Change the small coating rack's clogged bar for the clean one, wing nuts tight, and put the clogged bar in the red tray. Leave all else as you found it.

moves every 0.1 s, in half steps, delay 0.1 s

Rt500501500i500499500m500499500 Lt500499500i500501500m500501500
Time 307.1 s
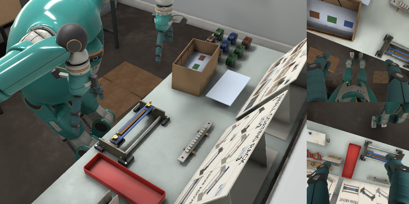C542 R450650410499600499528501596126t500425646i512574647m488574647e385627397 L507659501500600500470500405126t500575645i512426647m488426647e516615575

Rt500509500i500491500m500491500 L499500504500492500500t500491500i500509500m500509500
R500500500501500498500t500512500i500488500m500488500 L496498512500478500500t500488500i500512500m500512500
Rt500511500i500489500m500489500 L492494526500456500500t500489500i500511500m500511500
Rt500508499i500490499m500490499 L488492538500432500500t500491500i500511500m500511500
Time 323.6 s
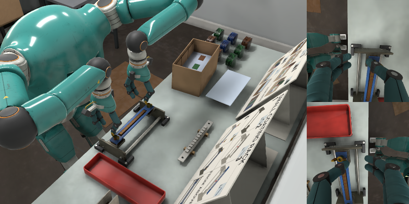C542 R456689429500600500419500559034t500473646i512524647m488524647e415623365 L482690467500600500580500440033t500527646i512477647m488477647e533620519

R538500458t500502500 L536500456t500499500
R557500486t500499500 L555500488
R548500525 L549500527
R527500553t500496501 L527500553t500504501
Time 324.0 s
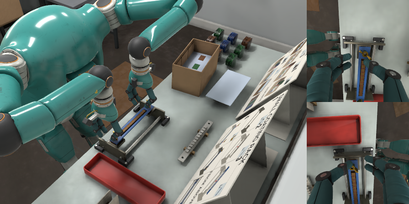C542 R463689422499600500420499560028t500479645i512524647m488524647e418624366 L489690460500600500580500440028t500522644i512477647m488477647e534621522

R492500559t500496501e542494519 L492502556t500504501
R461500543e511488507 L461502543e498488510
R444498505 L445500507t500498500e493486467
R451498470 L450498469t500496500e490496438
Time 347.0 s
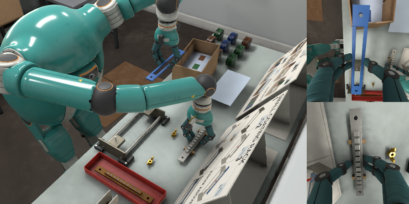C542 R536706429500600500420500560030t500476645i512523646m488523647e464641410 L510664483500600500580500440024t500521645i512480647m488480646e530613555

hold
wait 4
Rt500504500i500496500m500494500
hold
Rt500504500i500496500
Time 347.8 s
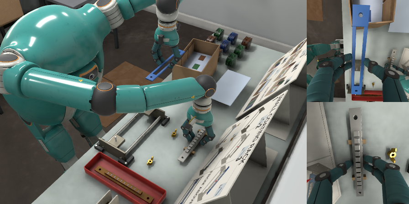C542 R536706429500600500420500560025t500478645i512521646m488519647e464641410 L510664483500600500580500440024t500521645i512480647m488480646e530613555

Rt500504500i500496500m500494499
Rt500504500i500496500m500499499
Rt500504500i500496500
Rt500501500i500501500m500499500
Rt500510496i500492497m500490497
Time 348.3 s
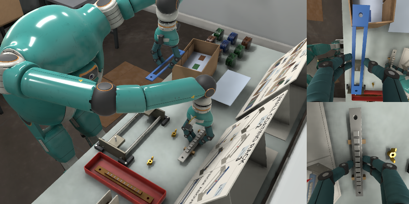C542 R536706429500600500420500560019t500482645i512518646m488518647e464641410 L510664483500600500580500440024t500521645i512480647m488480646e530613555

Rt500520490i500484493m500481493
Rt500528485i500477490m500475489
R500496500e500490500
R500490500
R500474500
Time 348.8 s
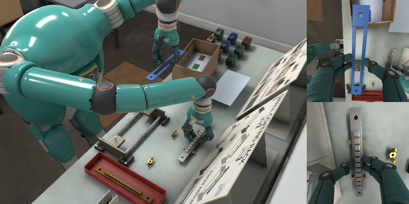C542 R536705429500600500420500560016t500483645i512516646m488516646e464640410 L510664483500600500580500440024t500521645i512480647m488480646e530613555

R497454503
R490434503
R481420505
R468424509
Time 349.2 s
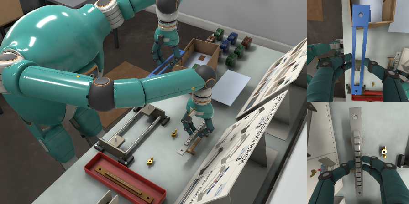C542 R533692429500600500420500560016t500484644i512516646m488516646e462633407 L510664483500600500580500440024t500521645i512480647m488480646e530613555

R446444514e470458452
R425468516500500500500e460468437
R410486518e455478434
R402498523e457490440
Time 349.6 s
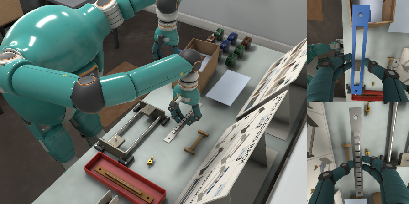C542 R519684433501600500420501559016t500484644i512516646m488516646e455626395 L510664483500600500580500440024t500521645i512480647m488480646e530613555

R399500523e456492445
R399500523501500502500e457488452
R399500523e462490461
R404502523e464490467
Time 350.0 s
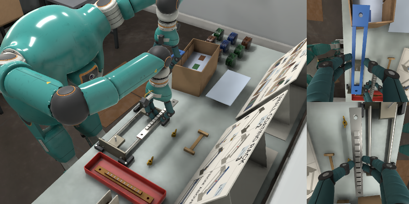C542 R497684438501600500420501559016t500484644i512516646m488516646e445623384 L510664483500600500580500440024t500521645i512480647m488480646e530613555

R410508521e471494475
R428512517
R451520513
R474518506
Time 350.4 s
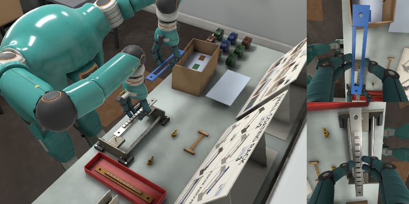C542 R481687441501600500420501560016t500484644i512516646m488516646e440623380 L509664483500600500580500440024t500521645i512480647m488480646e530612555

R488514502
hold
hold
R501498502
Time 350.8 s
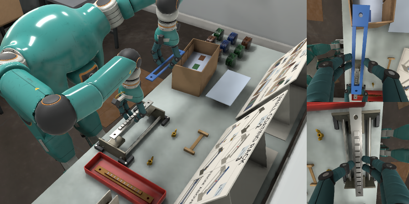C542 R479689442500600500420500560016t500484644i512516646m488516646e440625379 L510664483500600500580500440024t500521645i512480647m488480646e530612555

hold
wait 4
R498500501
R498504501500498500500
R498508501
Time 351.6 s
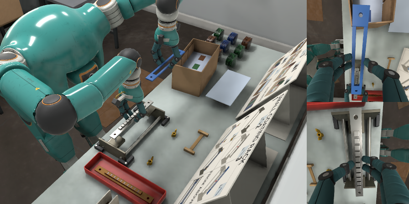C542 R479690442500600500419500559016t500484644i512516646m488516646e440625379 L510664483500600500580500440024t500521645i512480647m488480646e530612555

R498510501
R498510501
R500510500
R500510500
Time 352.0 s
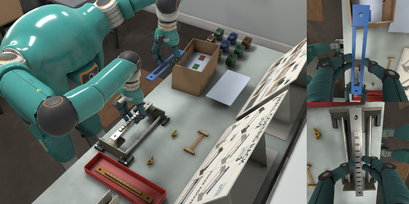C542 R479692442500600500419500559016t500484644i512516646m488516646e441626379 L510664483500600500580500440024t500521645i512480647m488480646e530612555

R500510500
R500508500
R500508500 Lt500478491i500521491m500519492
R499510498
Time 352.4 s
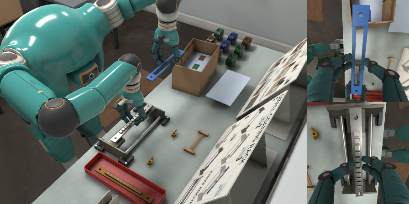C542 R479694442500600500419500559016t500484644i512516646m488516646e441628379 L510664483500600500580500440024t500521645i512480647m488480646e530612555

R499510498
R500506500
hold
hold
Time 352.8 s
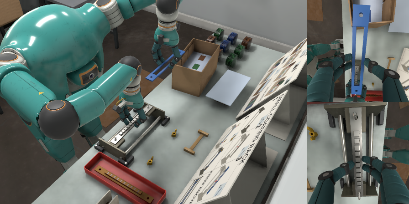C542 R479696442500600500419500559016t500484644i512516646m488516646e441629379 L510664483500600500580500440024t500522645i512481646m488481646e530612555

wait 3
Rt500514494i500489496m500488495
Rt500501500i500499500m500499500 L500498500
R500498500t500498500i500501500m500501500
R500494500t500498500i500503500m500503500
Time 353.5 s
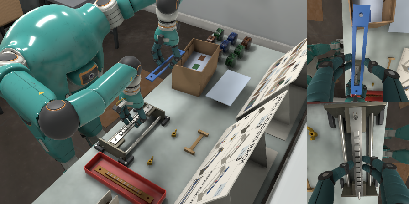C542 R479696442500600500419500559019t500482645i512518646m488517647e441629379 L510664483500600500580500440024t500522645i512481646m488481646e530612555

R500486500t500497500i500504500m500504500
R500478497
R506470485m500504500
R513464468t500498500 L499500498
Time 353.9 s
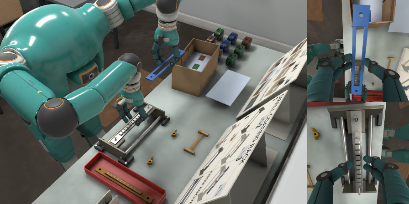C542 R480691441500600500419500559025t500479645i512521646m488521647e440627378 L510664483500600500580500440024t500522645i512481646m488481646e530612555

R525474443t500498500i500501500e470482480 L491502486
R535488418t500498500i500501500 L480506473
R541496403t500498500 L464514452
R544502400 L450520432
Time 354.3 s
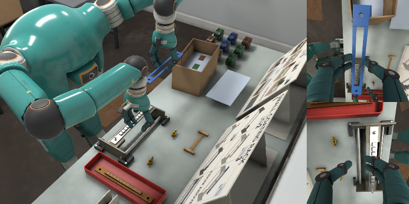C542 R487688425500600500419500559029t500477645i512522646m488523647e433625374 L505665478500600500580500440024t500522645i512481646m488481646e531612548

R540510411500502500500i500501500 L443522420
R530522427 L439524415
R519538455 L436524415
R509550479 L438524417e481500390
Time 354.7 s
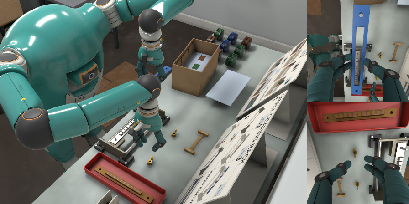C542 R494692409500600500420499560030t500476645i512523646m488523647e430629371 L492671459500600500580500440024t500522645i512481646m488481646e532613523

R503544495e500514497 L443530423
R499532498 L448538432
R501512502 L459550445
L472562464
